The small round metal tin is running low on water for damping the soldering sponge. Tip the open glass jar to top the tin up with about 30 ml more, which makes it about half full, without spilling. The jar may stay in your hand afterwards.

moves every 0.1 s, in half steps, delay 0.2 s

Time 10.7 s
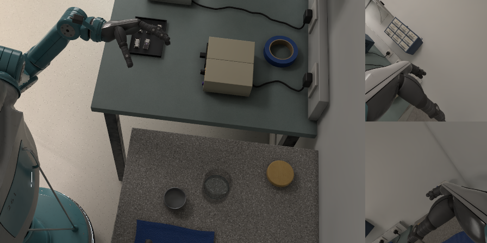C564 R504766303548513587587505451096t515488623i521606624m504606625e416819268 L487767434562505422421506438096t515512623i521394624m504394625e389820444

hold
L504504493502500501500
L512508483503500503500
L525518467506500507500
L540530451511502510500
L549540437513502511500
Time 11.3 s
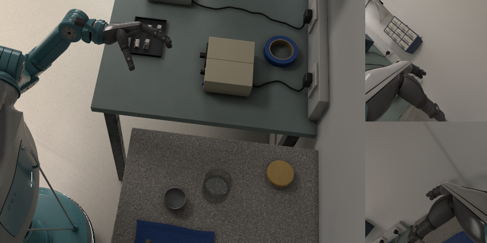C564 R504766302548513587587505451096t515488623i521606624m504606625e417819268 L489768431562508422421506438096t515512623i521394624m504394625e390820444

L551546430515502513500
L551550428516502515500
L549554431516502515500
L548558433516500515500
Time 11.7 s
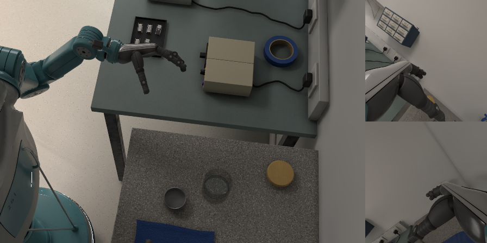C564 R504766302548513587587505451096t515488623i521606624m504606625e417819268 L499778418559521422420505440096t515512623i521394624m504394625e398821442

L548564435516500515500
L547566437515502513500
L545570440515502513500
L544572442515502513500
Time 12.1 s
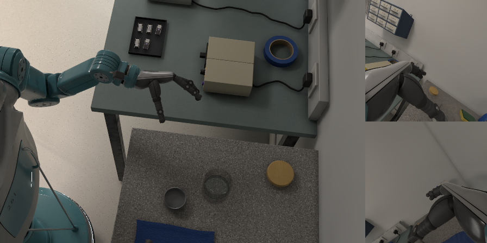C564 R504766302548513587587505451096t515488623i521606624m504606625e417819268 L510791404556536425419503441096t515512623i521394624m504394625e408824435

L542574445516502515500
L539572448515502513500e528500479
L534570453513502511500e525496492
L527560465511500510500e519498491
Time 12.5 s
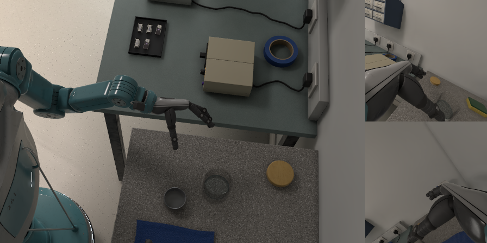C564 R504766302548513587587505451096t515488623i521606624m504606625e417819268 L519807391550549429418501443096t515512623i521394624m504394625e415825427

L517542477508500506500e513500487
L509522487
L503508495
hold
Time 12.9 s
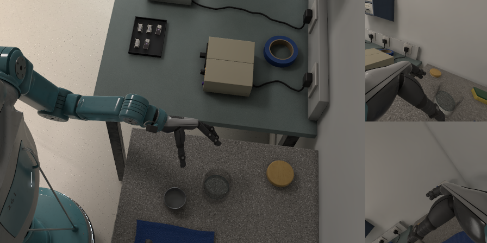C564 R504767302548513587587505451096t515488623i521606624m504606625e417819268 L524819385546557432417500444096t515512623i521394624m504394625e419825425

L500500500500500502500
hold
hold
L500500500
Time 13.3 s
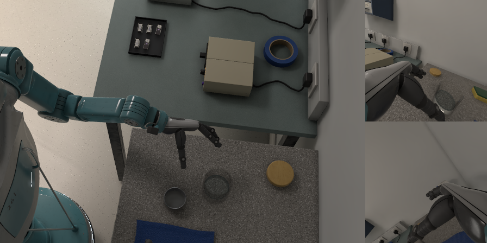C564 R504766302548513587587505451096t515488623i521606624m504606625e417819268 L524819384546558432417500444096t515512623i521394624m504394625e419825424

L505506495e503498503
L511514485e509496504
L520526471e516496496
L529536456e522496491
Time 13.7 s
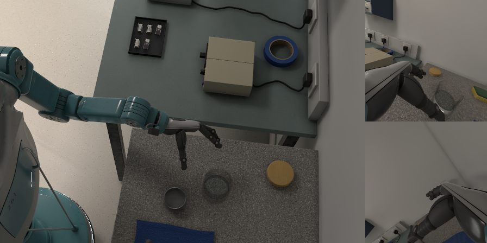C564 R504766302548513587587505451096t515488623i521606624m504606625e417819268 L525820383546558432417500444096t515512623i521394624m504394625e420825424

L535544447e533492490
L537546446e537490491
L532540453e531492484
L524530463t500498501i500502501m500503500e523494484
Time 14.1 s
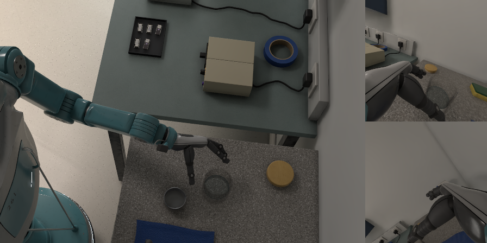C564 R504766303548513587587505451096t515488623i521606624m504606625e417819268 L533830373546558432417500444096t515512623i521394624m504394625e427823422

L515520476t500496501i500505501m500505500e517494494
L507510488t500496501m500505500e511494502
L503504497t500494501i500506500m500505500e505496503
Lt500494500i500505500m500505500e500498502
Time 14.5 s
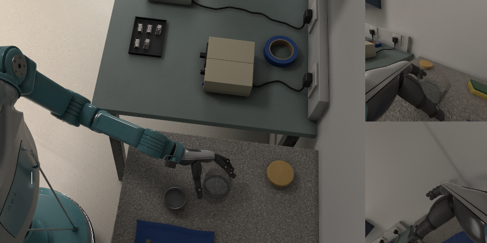C564 R504766302548513587587505451096t515488623i521606624m504606625e417819268 L536834367546558432417500444096t515509624i521398625m504397625e431822420

Lt500495500i500505500m500505500
L500500500t500496500i500505500m500505500
Lt500495500i500505500m500505500
Lt500495500i500505500m500505500
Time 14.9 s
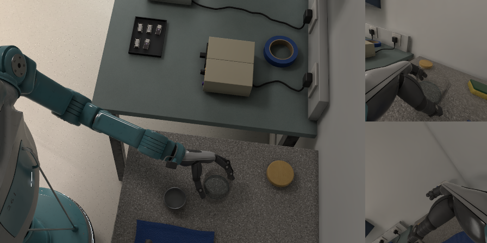C564 R504766302548513587587505451096t515488623i521606624m504606625e416819268 L536834367546558432417500444083t516502624i521405625m504403625e431822421

Lt500495500i500505500m500505500
Lt500501500i500500501m500505500
Lt500494500i500504500m500502500
Lt500480500i500513500m500505500
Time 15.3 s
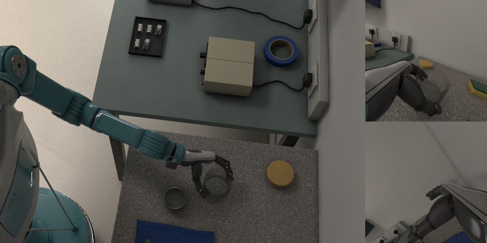C564 R504766302548513587587505451096t515488623i521606624m504606625e416819268 L537835367546558432417500444076t516499624i521409625m504409625e431822421

Lt501467498i499521499m500509499
L500500500t502464497i499522499m500511499
L500498500t502464496i499524499m500513499
L498486500
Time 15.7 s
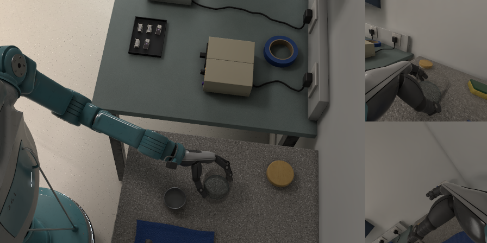C564 R504766302548513587587505451096t515488623i521606624m504606625e416819268 L537835367546558432417500444073t515497624i521410625m504409625e431822421

L494470501i499524498
L482448502507502496500
L468434504515506494500
L460442503523508493500
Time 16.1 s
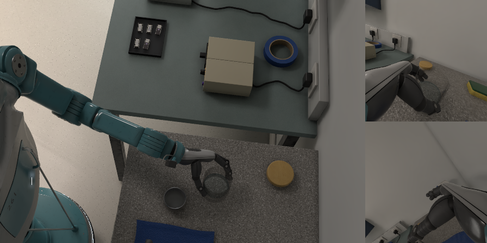C564 R504767303548513587587505451096t515488623i521606624m504606625e416819268 L536831367546558433417500444072t514497625i521410626m504409625e431821421

L458458504527510492500e500494533
L457472502531512491500
L458480504531512491500
L458488504531512493500
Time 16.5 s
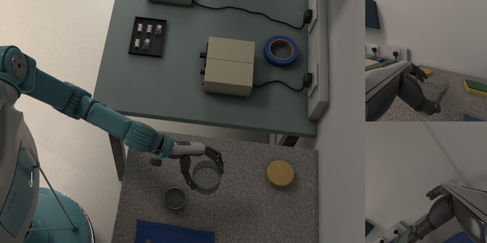C564 R504767302548513587587505451096t515488623i521606624m504606625e416819268 L527821368545567441414514450072t514497625i521411625m504410625e431821426

L457492502531512493500
L457498502531512491500
L460504503527510492500t504464495
L468508504519506495500
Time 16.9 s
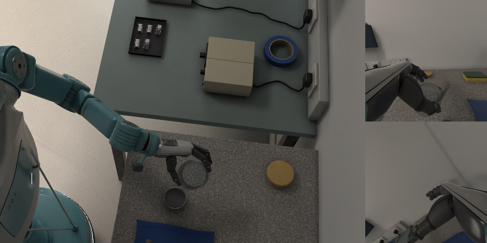C564 R504766302548513587587505451096t515488623i521606624m504606625e416819268 L517819369546577456412532465072t514497625i521411625m504410625e429820433

L476510502512504497500
L485508499
hold
hold
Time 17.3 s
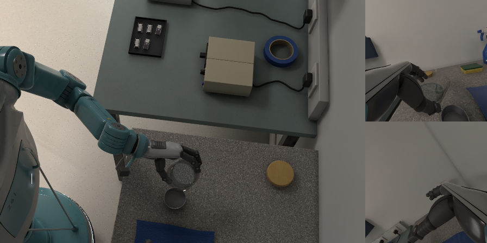C564 R504766302548513587587505451096t515488623i521606624m504606625e416819268 L512821370546580462412537471072t515497624i521411625m504410625e426820435

L500502500508500498500
L500510500515500494500
L500516500520500491500e502500501
L500520498526500488500
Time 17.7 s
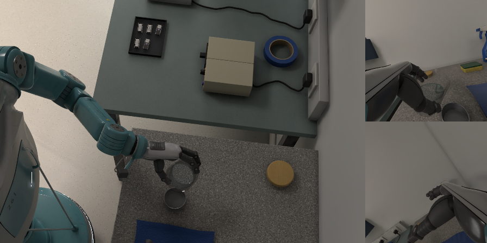C564 R504766303548513587587505451096t515488623i521606624m504606625e416819268 L512822370547581465412539473072t515497624i521411625m504410625e425820435

L500516498528500487500
L497514497526500490500
L498510499524500490500
L498506499522500491500
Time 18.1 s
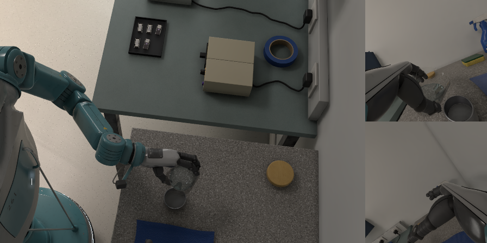C564 R504766303548513587587505451096t515488623i521606624m504606625e417819268 L512826370554582480416551481072t516497624i521411625m504410625e425821434

L497502497520500491500
L497500497519500493500
L497500497515500494500
L500498498513500495500
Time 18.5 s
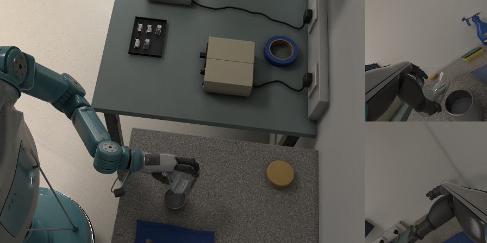C564 R504766303548513587587505451096t515488623i521606624m504606625e417819268 L512828370559580493420559490072t516497624i521411625m504410625e425821432

L500498498511500495500
L497498497509500496500
L498498499505500497500t500464495
L498498499506500499500
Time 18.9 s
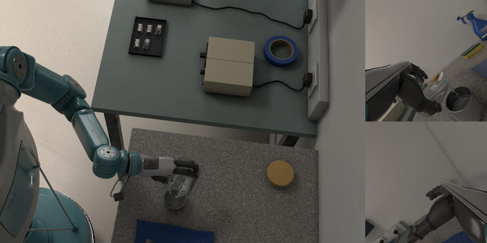C564 R504766302548513587587505451096t515488623i521606624m504606625e417819268 L512828370563578501422563496072t516497624i521411625m504410625e426822431

hold
L500498498504500499500
hold
L500498500503500497500
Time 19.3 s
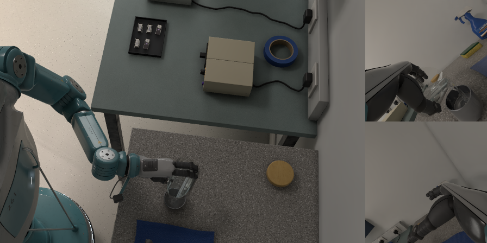C564 R504767302548513587587505451096t515488623i521606624m504606625e417819268 L511828370563578504423563498072t516497624i521411625m504410625e426822430

L498498500
L498498499504500499500
L498498499504500499500
Le507496504
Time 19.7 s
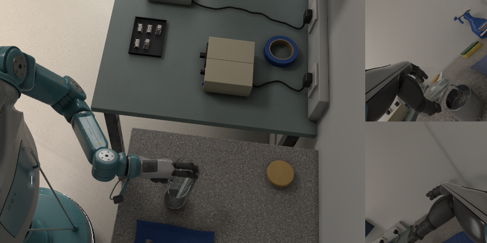C564 R504766303548513587587505451096t515488623i521606624m504606625e417819268 L511828370564577505423564499072t515497624i521411625m504410625e426822430

L500498500503500497500
L500498500502500500500
L500498502487502505500
L501494506472500511500
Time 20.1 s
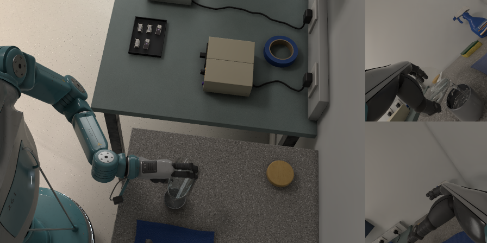C564 R504766303548513587587505451096t515488623i521606624m504606625e417819268 L512828370565576507424565501072t515497624i521411625m504410625e427821430

L502492508466500514500
L502490508464500515500
L501486506464500515500
L501486504468500514500
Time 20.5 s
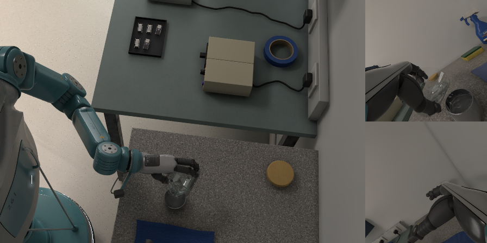C564 R504766302548513587587505451096t515488623i521606624m504606625e417819268 L512828370558581491419558489072t515497624i521411625m504410625e426821432

L501484504468500514500e501496512
L501484506468498512500e501496512
L505492513470494511500e494498510
L507504521472488511500e487502505
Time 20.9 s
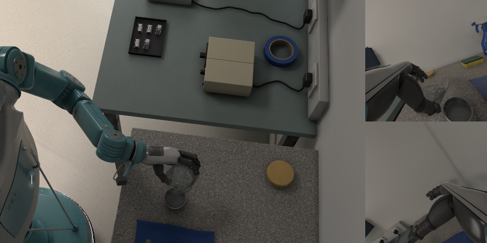C564 R504767302548513587587505451096t515488623i521606624m504606625e417819268 L512825370550582471414544476072t515497624i521411625m504410625e425821434

L508504527472484511500
L511502530471484509500
L512498532471482507500
L510500533473482506500
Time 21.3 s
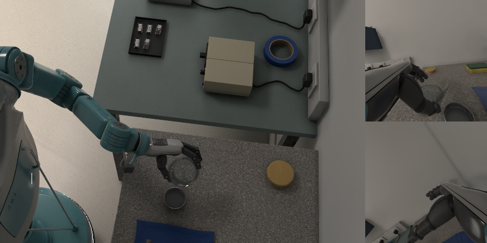C564 R504767303548513587587505451096t515488623i521606624m504606625e416819268 L513825374547578458413530460072t514497624i521411625m504410626e423821436

L509498531473482506500
L508500527470484505500
L507500519470486505500
L503502512474490504500t504464496i499522498m501512498
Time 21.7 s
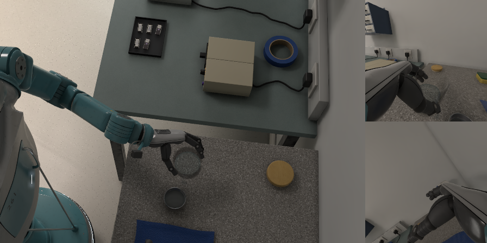C564 R504766303548513587587505451096t515488623i521606624m504606625e417819268 L516825381549570448419516444072t514497624i521411625m504410626e419822435

L501500504480494503500e490502502
L500500502488498501500
L500498500494500499500
hold
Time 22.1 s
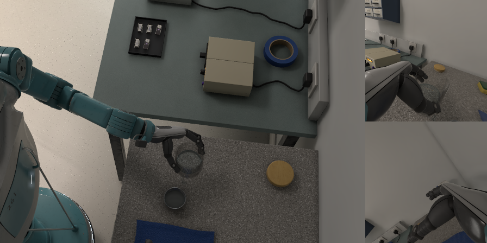C564 R504766302548513587587505451096t515488623i521606624m504606625e417819268 L517825382551561439422503437072t514497624i520411625m504410625e416823434

hold
hold
hold
hold
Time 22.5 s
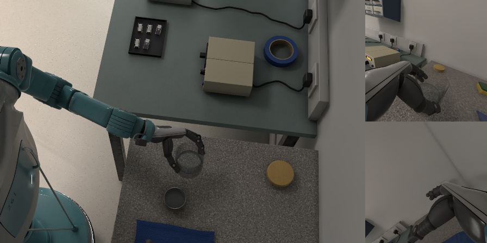C564 R504766303548513587587505451096t515488623i521606624m504606625e417819268 L517825382551560438422502437072t514497624i520411625m504410625e416823435

hold
hold
hold
hold
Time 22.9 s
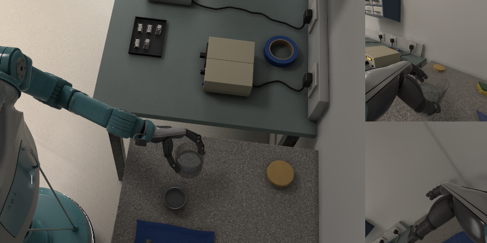C564 R504766303548513587587505451096t515488623i521606624m504606625e417819268 L517825382551560438422502437072t514497624i520411625m504410625e416823435

hold
Lt505463496
hold
hold
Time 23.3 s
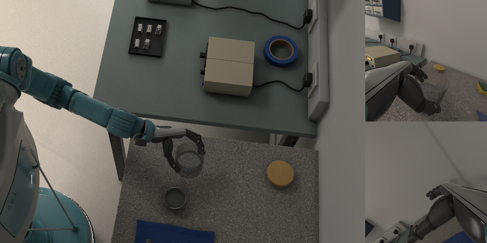C564 R504766303548513587587505451096t515488623i521606624m504606625e417819268 L517825382551560438422502437072t514497624i520411625m504410625e416823435

hold
hold
hold
hold
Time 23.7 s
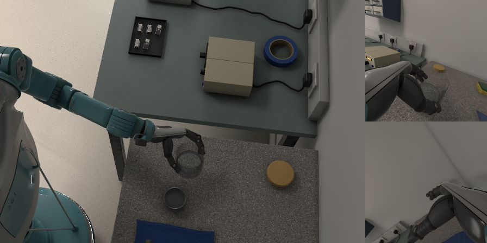C564 R504766303548513587587505451096t515488623i521606624m504606625e417819268 L517825382551560438422502437072t516497624i520411625m504410625e416823435

hold
hold
hold
hold
hold
hold
hold
hold
Lt502464496
hold
hold
hold
hold
hold
hold
hold
hold
hold
hold
hold
hold
hold
hold
hold
hold
hold
hold
hold
hold
hold
hold
hold
hold
hold
hold
hold
hold
hold
hold
hold
hold
hold
hold
hold
hold
hold
hold
hold
hold
hold
Lt504464496
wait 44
Lt502464496
hold
hold
hold
hold
hold
hold
hold
hold
hold
hold
hold
hold
hold
Lt504464496
done
